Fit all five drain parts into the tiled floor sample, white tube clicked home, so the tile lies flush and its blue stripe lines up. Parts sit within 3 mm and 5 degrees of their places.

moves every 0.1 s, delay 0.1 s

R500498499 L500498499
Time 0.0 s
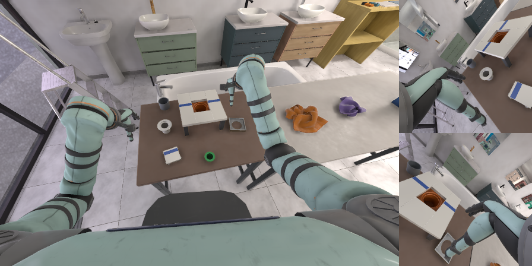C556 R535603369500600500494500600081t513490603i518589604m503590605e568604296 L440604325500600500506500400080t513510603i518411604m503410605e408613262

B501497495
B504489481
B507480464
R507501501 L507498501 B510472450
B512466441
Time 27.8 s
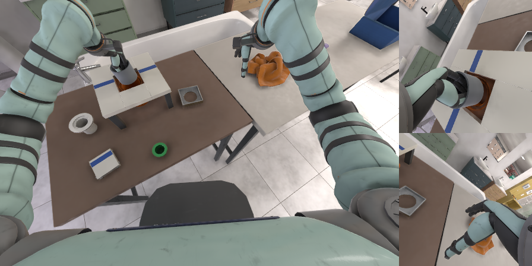C564 R537577350500600500494500600081t513490603i518589604m503590605e591576299 L433591352500598478506478403003t511463601i518446605m504450605e396572283

L499514499500500503500
L500515499500500503500
L501515499501500503500
L501515498501500503500i500499500m498470502
L500515498500500503500e506512499
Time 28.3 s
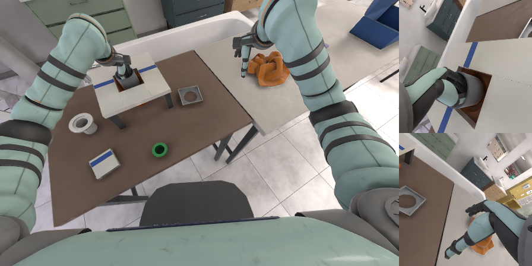C564 R537577350500600500494500600081t513490603i518589604m503590605e591576299 L433600352495598479507479403002t511463601i518446605m504451603e397576281

L500515499500500503500
L501516499500500503500
L501515499
L500515499i500498501
L500514499
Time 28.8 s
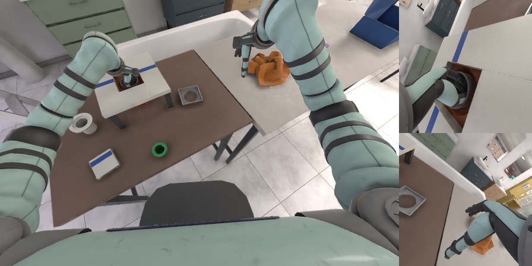C564 R537576350500600500494500600081t513490603i518589604m503590605e591576299 L433608352491597478508479403003t511464601i518446605m504450604e399581280

L500512499
L500509499
L501506499
Li500501499
L500499499
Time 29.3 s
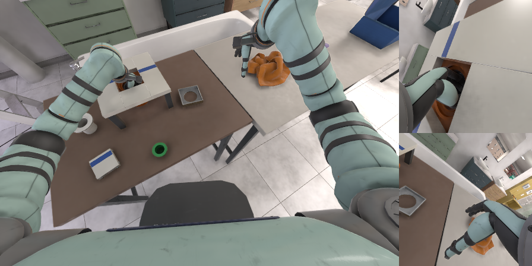C564 R537576350500600500494500600081t513490603i518589604m503590605e592576299 L433615352491597478508479403003t511464601i518444606m504450604e399584278

hold
Lm499470501
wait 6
Lm498471501
Li500498501
hold
hold
hold
hold
hold
Li500501499
hold
hold
Li501499500
hold
hold
hold
Li500498501
hold
Lt501516505i500501501m499490503
L501499498t502505504i500506500m500500502
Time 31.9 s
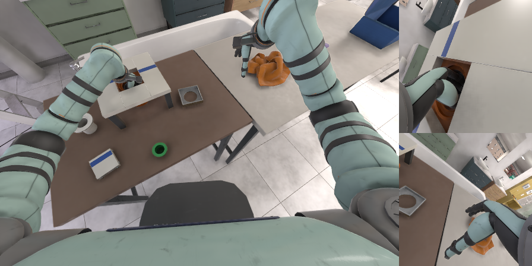C564 R537576350500600500494500600081t513490603i518589604m503590605e591576299 L433615352491597478508479403003t511464601i518446606m504450604e399585278

Lt502502503i500507500m500503501
L500500499t503499501i500507499m500505500
L501497499i500507499m500506499
L501489498
L501480498t502487495i499509497m500504498
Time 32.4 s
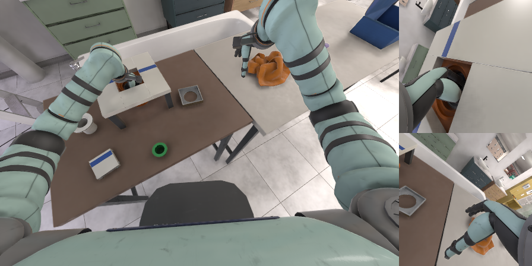C564 R537576350500600500494500600081t513490603i518589604m503590605e592576299 L433615352491597478508479403000t512464604i518455605m503455605e399584278

L501470498t503475488i498515493m500507496
L499460498t504473485i498517491m501508495
L494453496499501499500t503487493i498508495m500500498
L488454491498502499500t501513502i499490501m500488501
L475465482497502498500t501526503i499479502m500484501
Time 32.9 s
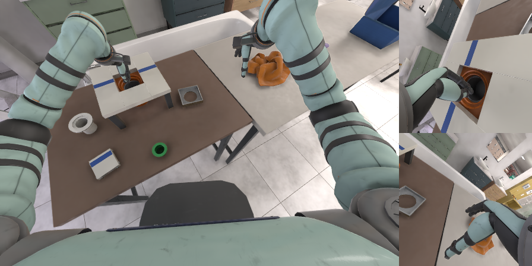C564 R537576350500600500494500600081t513490603i518589604m503590605e591576299 L431595351491597478507478403000t512455601i518459603m503455604e397575281

L463477475496503497500i500483502m500487501e474488480
L456488471496503497500t501521502i500485501m500490500e474495472
L454496470495503498500t500510501i500494500m500495500e475498468
L455503470495504498500
L457510471495504498500i499499500
